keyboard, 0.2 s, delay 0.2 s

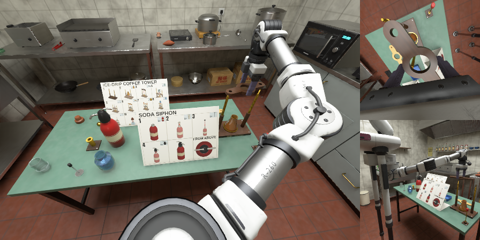R 306 346 550, 1 100 0, -2 0 -100, 82. Base. Head -7 46. Camera 1475, 0 72 70, 100 0 0

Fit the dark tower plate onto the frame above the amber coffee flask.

> a1 f1 w3 e3 x10
